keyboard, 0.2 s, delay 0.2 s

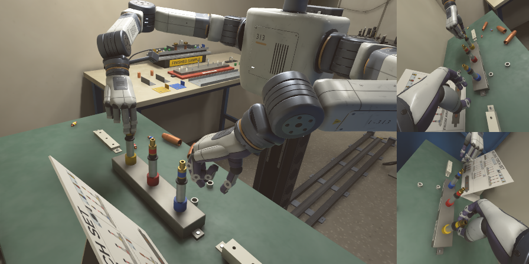R -166 350 645, -1 100 0, 33 1 -94, 11, tips 14 34 124, 24 60 125, 6 59 125, -9 40 60, -21 40 54. L 54 329 404, 0 100 0, 88 0 -48, 29, tips 15 -25 124, 24 -69 125, 6 -69 125, -10 -41 66, -21 -39 60. Base. Camera 502, 3 48 88, 100 -7 0

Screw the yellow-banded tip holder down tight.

R> d1 e15 x11 thumb 0 1 0 ring 0 1 -1 little 0 1 -1
